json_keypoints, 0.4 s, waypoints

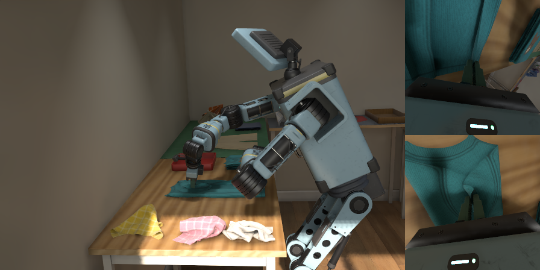R 552 -4 811, 12 -40 -91, -3 -91 40, 7. L 248 -44 807, 3 -61 -79, -1 -79 61, 4. Base. Camera 253 1685 1430, 14 -97 -22, -99 -13 -6
{"right": {"points": [537.8, 44.9, 919.4, 552.9, 8.6, 805.2, 552.0, -15.8, 816.0]}, "left": {"points": [245.2, 29.5, 901.8, 248.3, -53.0, 814.0, 248.5, -34.2, 799.5]}, "base": [0.0, 0.0, 0.000]}

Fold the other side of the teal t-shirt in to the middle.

{"right": {"points": [540.9, 33.5, 930.6, 554.2, 24.8, 808.8, 553.0, -25.5, 823.6]}, "left": {"points": [247.3, 7.2, 921.7, 249.1, -67.1, 824.3, 249.2, -22.3, 802.8]}}
